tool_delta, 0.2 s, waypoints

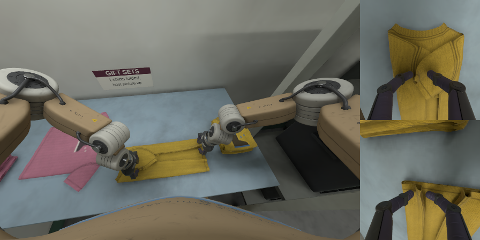R 104 590 285, -17 95 27, 12 29 -95, 24, tips 0 -21 146, 0 20 147. L -204 581 176, -2 98 18, -12 -19 98, 29, tips 0 23 146, 0 -22 146. Base. Head 0 52. Camera 619, 0 79 61, 100 0 0

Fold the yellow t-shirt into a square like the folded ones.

R499516495484500503500t500499500i500500500 L499483497513500500501t500500500i500499500 B501500500
